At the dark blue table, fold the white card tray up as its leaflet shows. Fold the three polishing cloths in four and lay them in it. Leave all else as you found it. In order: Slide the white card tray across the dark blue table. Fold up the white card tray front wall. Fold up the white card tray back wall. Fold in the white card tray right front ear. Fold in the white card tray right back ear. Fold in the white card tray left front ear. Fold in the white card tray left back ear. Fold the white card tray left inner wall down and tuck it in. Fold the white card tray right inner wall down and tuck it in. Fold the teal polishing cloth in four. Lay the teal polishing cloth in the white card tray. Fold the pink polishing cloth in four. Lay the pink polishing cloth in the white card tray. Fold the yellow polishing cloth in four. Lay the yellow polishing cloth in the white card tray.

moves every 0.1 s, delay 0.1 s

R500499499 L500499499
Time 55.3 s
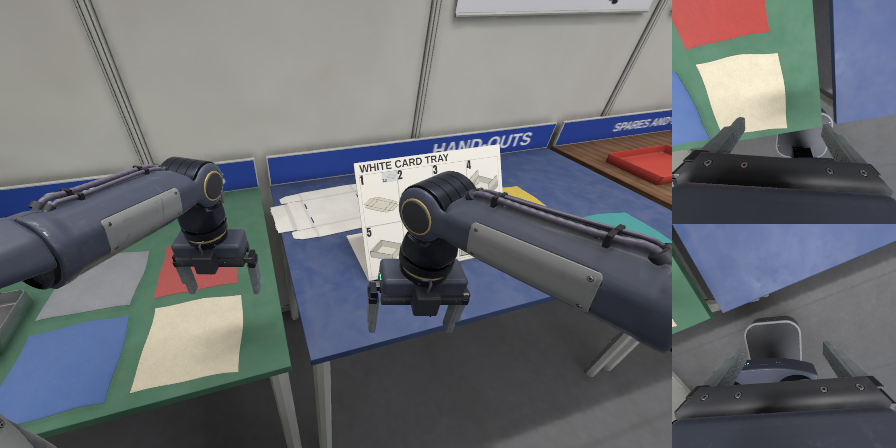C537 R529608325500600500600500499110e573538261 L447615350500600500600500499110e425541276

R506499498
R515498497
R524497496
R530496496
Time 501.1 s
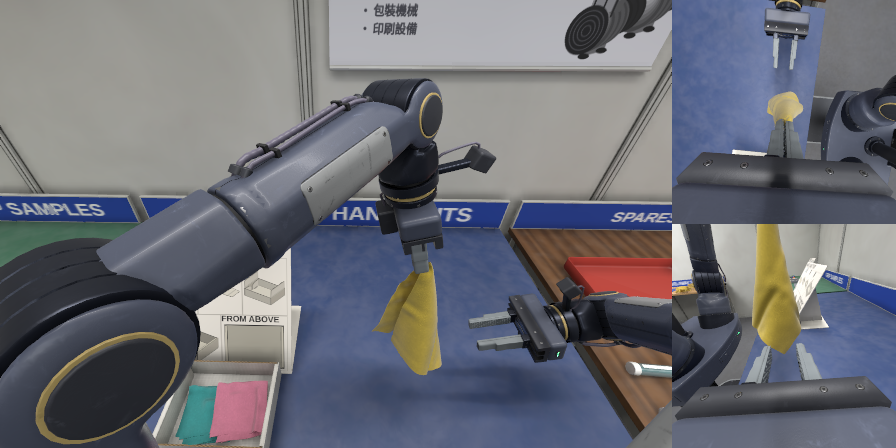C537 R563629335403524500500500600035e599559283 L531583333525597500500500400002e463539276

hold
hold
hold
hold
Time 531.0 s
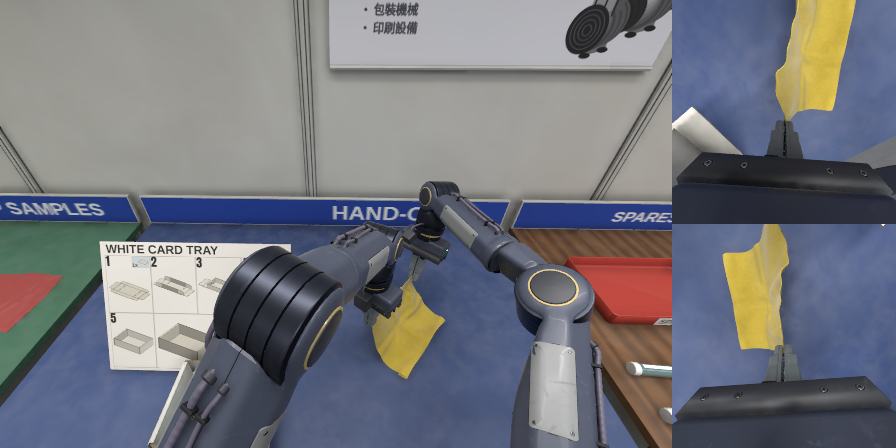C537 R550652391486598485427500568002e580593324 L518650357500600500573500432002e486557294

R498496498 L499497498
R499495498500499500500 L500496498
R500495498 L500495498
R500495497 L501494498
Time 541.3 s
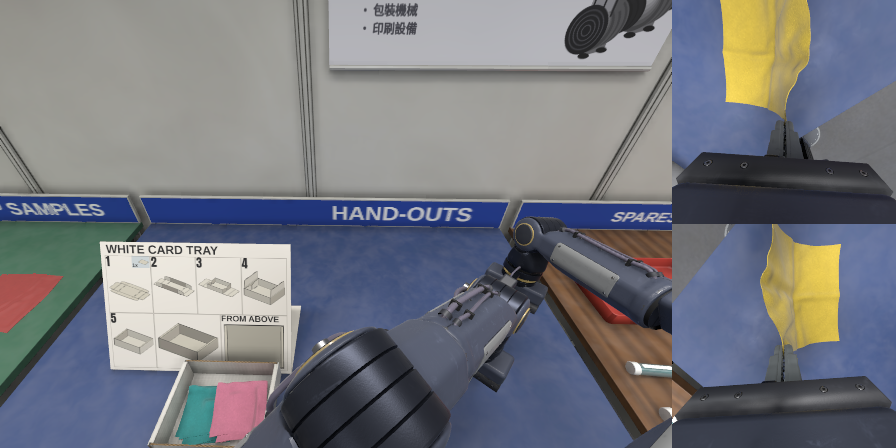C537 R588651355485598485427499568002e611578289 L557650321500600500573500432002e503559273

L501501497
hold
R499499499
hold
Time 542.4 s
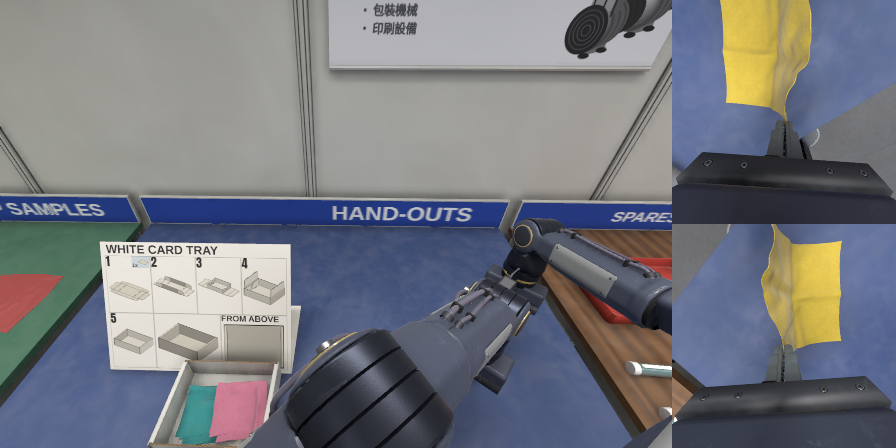C537 R588652355487598484426501568002e611579290 L557651321501600499574499432002e503559274

R496501502498501498500 L495501502498500498500
R496502503498500498500 L495502503498500498500
R495501504498500497500 L495502504498500498500
R495501503499500497500 L495501504498501497500
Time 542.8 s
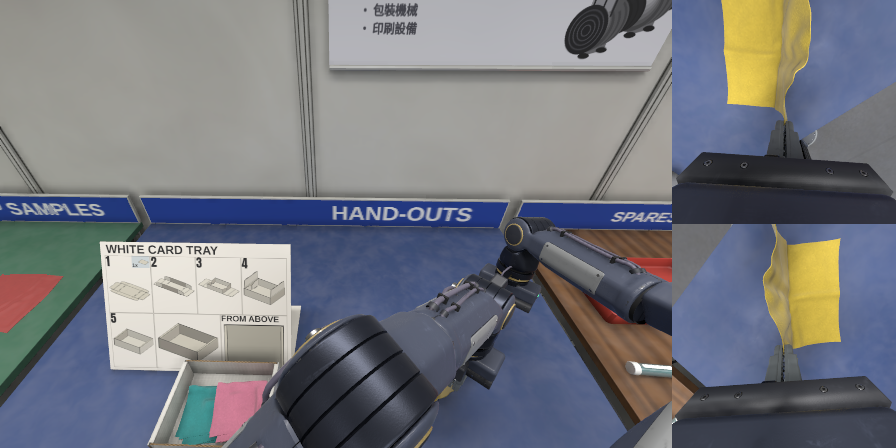C537 R587653357489598481427505568002e610579293 L555652323504600497574495432002e501559276

R494501503499501496500 L494501504498501497500
R494502504498501496500 L493502504497500497500
R494502505497500496500 L493503505497500497500
R494502505498500496500 L492503506497500497500
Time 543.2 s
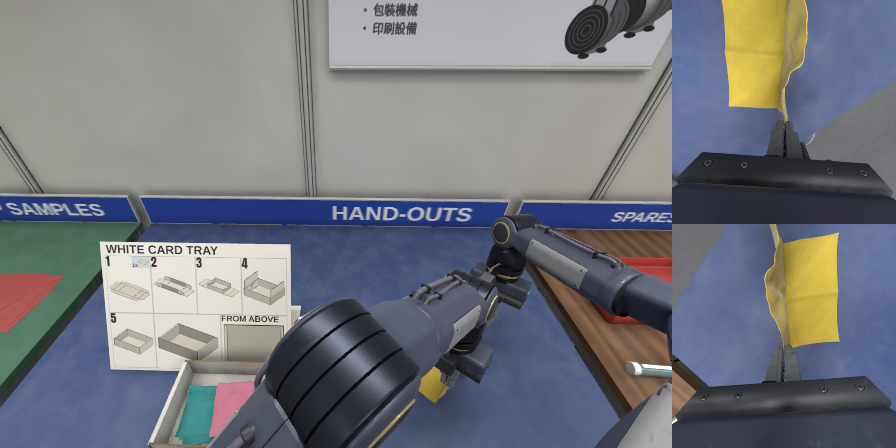C537 R585654359494598479428511568002e607580297 L553653325507599493573490432002e499558280

R493502504498501496500 L492503505497501496500
R493502505498501496500 L492503505497501496500
R493503506498500496500 L492503505497500497500
R494503505497500495500 L493503505497500496500
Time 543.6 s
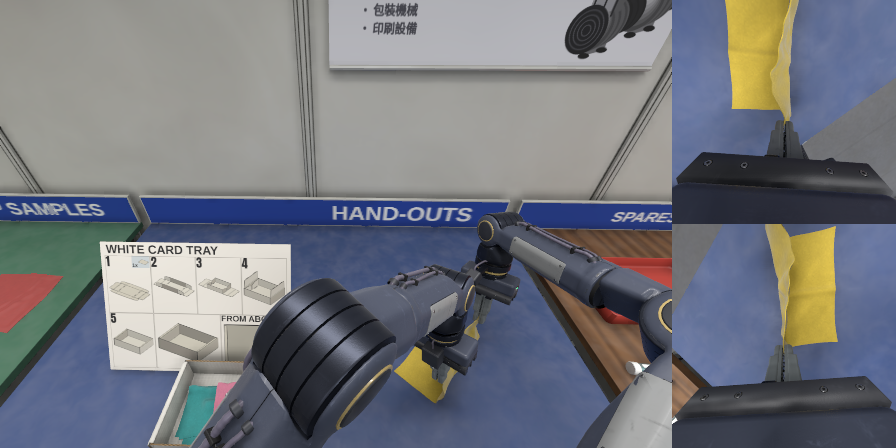C537 R582655361499597475429517568002e604582302 L550655328512599488571483432002e496558285

R493504504497501495500 L493504506496501496500
R493504505498500495500 L492504506496501496500
R494504505497500495500 L493505506496500496500
R493504505497500494500 L493505505496500495500
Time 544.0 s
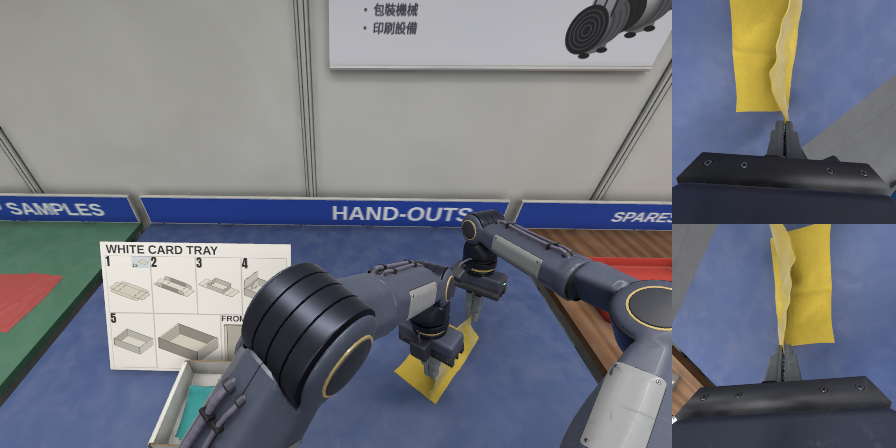C537 R580657364506596471431525568002e599584308 L547657331517597483569476432002e492559291

R493505504497500494500 L493505506496501495500
R493505505498500495500 L492505506496501496500
R494505505497501495500 L492505506496501496500
R494504504497501494500 L493505505496501496500
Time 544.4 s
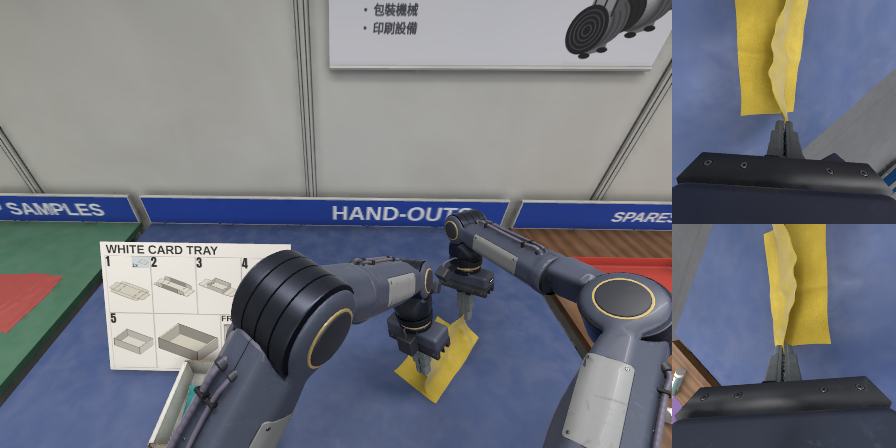C537 R578660366513594467433533567002e594586313 L545659334523594477567467433002e488561297

R493505504497500494500 L493506505496501495500
R494505504497500494500 L493506504496500495500
R495506503497500495500 L493506504496500496500
R495505503497499495500e489513510 L494507504496501496500
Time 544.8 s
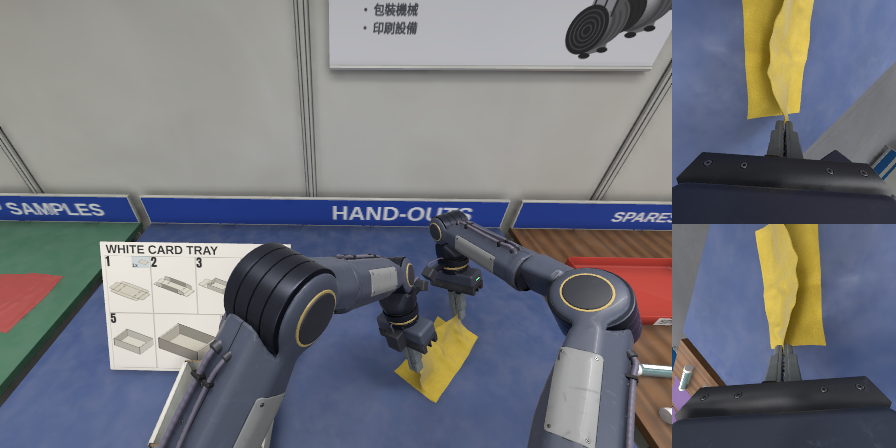C537 R575662369521590462437542565002e588590319 L542662336529591471564459435002e484563303

R495506503497499495500 L495507504496501496500
R495505503497500494500 L495506504496501496500
R496505502498500494500 L494505503496501496500
R496505502498500495500 L494506503496501496500
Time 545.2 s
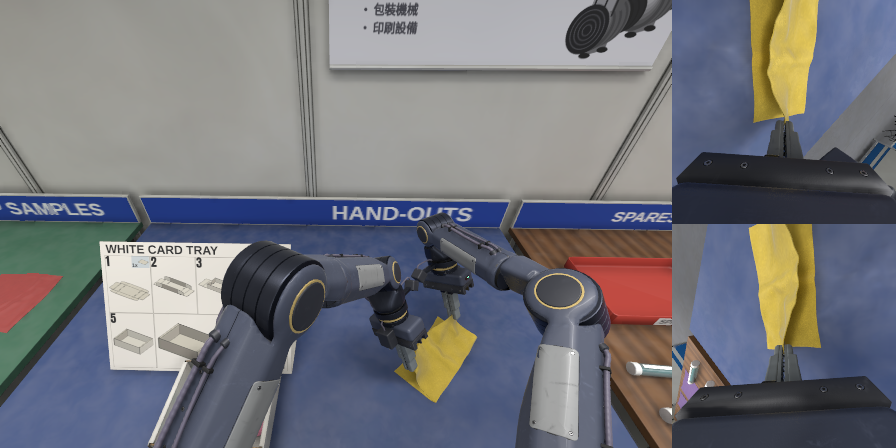C537 R574665370527587458440549563002e583594323 L540665338534587465561451437002e481567308

R497505502498500496500 L495505503497500496500
R496505502497500496500 L496506503497500497500
R497505501497500497500e485507507 L496506501497500497500
R497506501498500498500e486505506 L497506501
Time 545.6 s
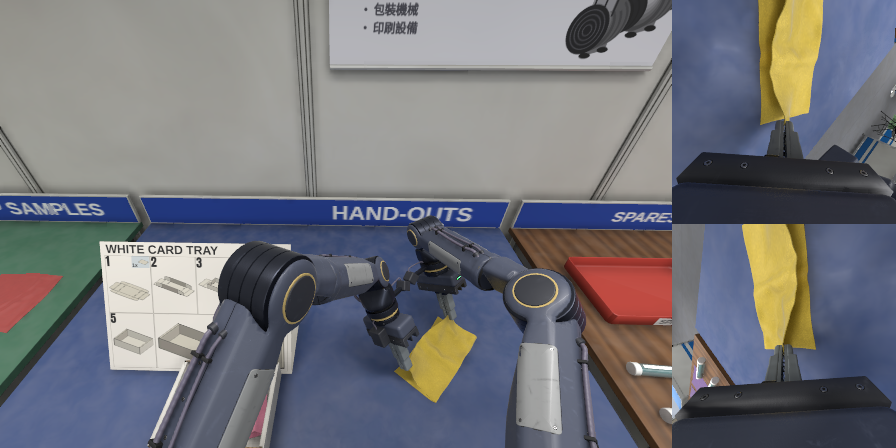C537 R572668372533583455443555561002e578598326 L538668340538584460557445439002e479571313

R497505501498500498500e488507505 L497505501498500498500
R498505500498500498500e489507505 L497505501498501498500
R498504500498501498500e490508505 L497505500498501498500
R498503500499501498500 L498504500
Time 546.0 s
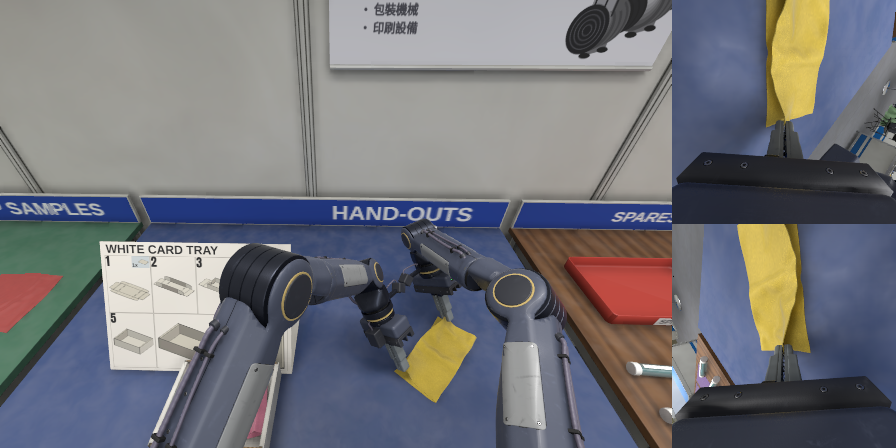C537 R572670372535581453445559559002e573600328 L537671341540581457555441441002e477574316

R498503500499500498500 L498503500499500498500
R499503500 L498502500
R499502500499500499500 L498502500499500499500
R499501499
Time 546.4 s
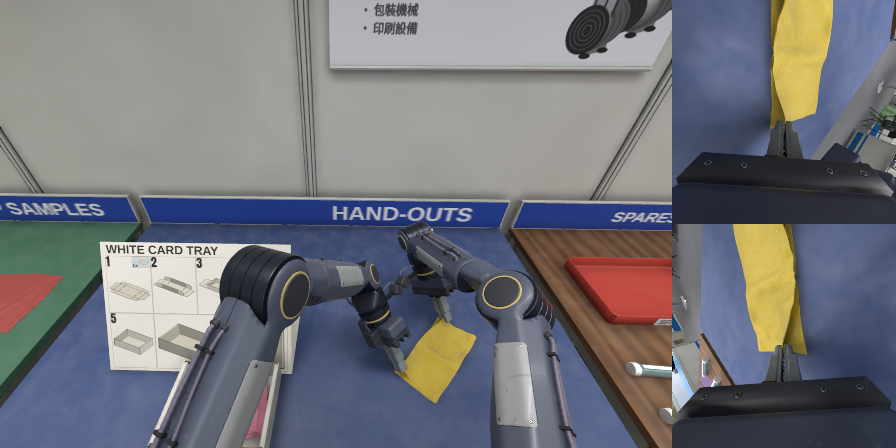C537 R571672373537579451446561558002e571602329 L536673341542579456554439442002e477576318

hold
L499500499
hold
hold
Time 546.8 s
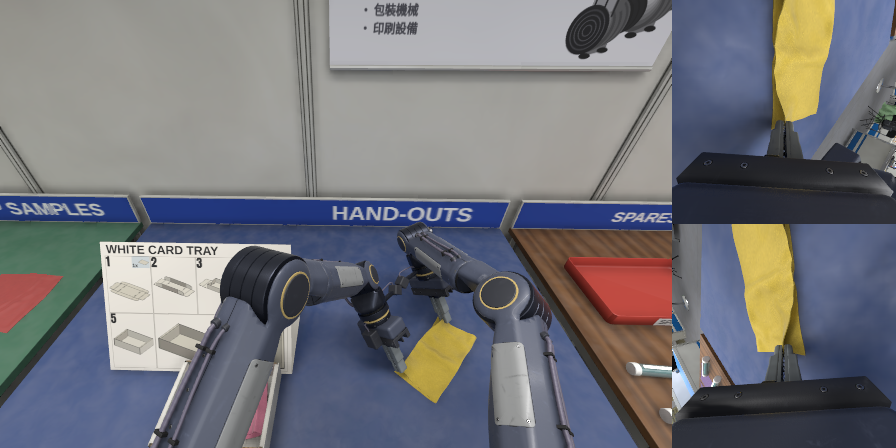C537 R571673373537579450447562558002e570603330 L536673341542579455554439442002e476576318

L499499499
R499499500 L499499500
R498500501 L498500501
R499500500500500500517 L498500500499501500518
R500498498 L500499498
R502496496 L502497496500500500500
